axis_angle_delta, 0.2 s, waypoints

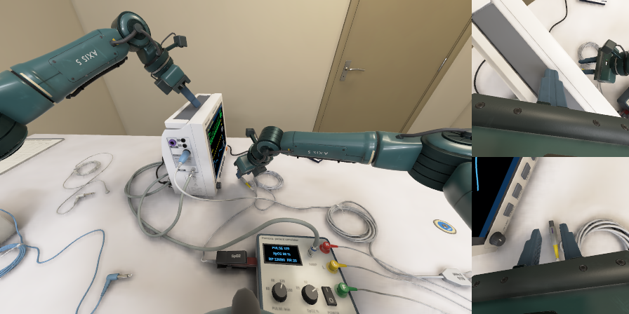R 567 -3 45, 42 30 -86, 58 -81 0, 30. L 620 153 278, 37 -46 -81, -80 -59 -3, 0. Base. Camera 116 4 422, 82 4 -56, 5 -100 0

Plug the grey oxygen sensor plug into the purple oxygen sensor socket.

right position: 0.1 -0.1 -0.6; rotation: 0.00 0.00 -1.00 0.5
left position: 0.0 0.0 -1.8; rotation: 0.51 0.86 -0.05 2.2
base: 0.0 0.0 0.0
